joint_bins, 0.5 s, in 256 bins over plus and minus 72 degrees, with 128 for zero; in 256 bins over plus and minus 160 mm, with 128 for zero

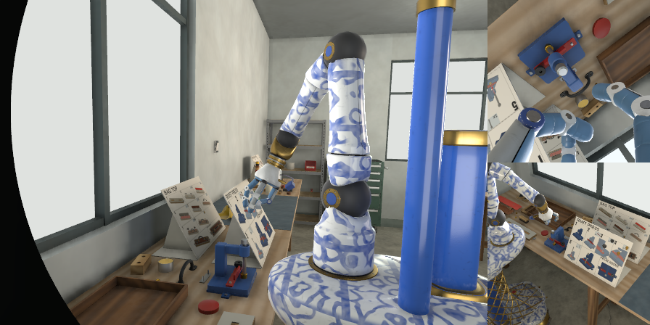R joints 39 -1 -15 136 34 46 -107, 325 -187 251, 38 17 -91, 79 44 42, 46, tips 0 17 118, 33 19 147, -33 19 147. Torso joints 583. Base. Camera 103 764 485, 26 -96 -9, -96 -27 2

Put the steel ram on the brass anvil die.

128 127 128 128 127 129 129 82 128 128 130 128 128 128 128 128 128 128 128 128 128
